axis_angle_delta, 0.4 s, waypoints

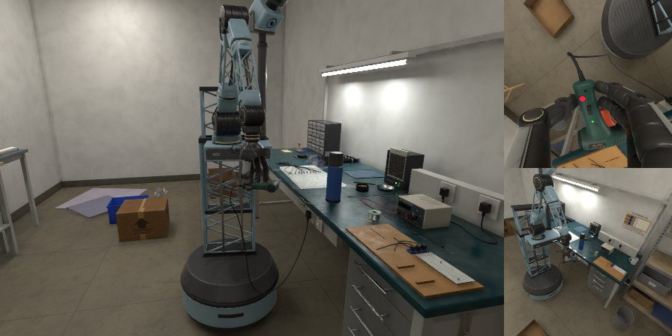R 488 103 192, 7 0 -100, -85 53 -6, 32, tips 0 -27 176, 30 19 177, 0 28 177, -30 61 178. Base. Camera 1618 9 548, -97 8 -25, 8 100 0

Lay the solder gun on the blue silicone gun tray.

position: 0.0 0.0 0.1; rotation: 1.00 -0.07 0.07 0.2; gripper: 1.8; thumb: 0.0 2.5 -0.9; index: 0.0 -1.9 -0.8; middle: 0.0 -2.1 -0.7; ring: 0.0 0.0 0.0
base: -4.3 -0.5 13.4
